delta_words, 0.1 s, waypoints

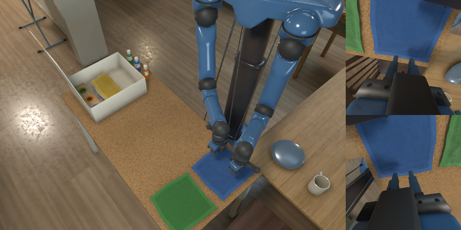R 200 1291 701, -1 100 0, -77 0 -64, 30. L 292 1292 591, 0 100 0, 77 0 64, 30. Base. Camera 1408, -2 81 59, 100 2 0

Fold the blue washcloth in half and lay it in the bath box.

R down 8 open 30 L down 6 away 2 open 30 B500500500
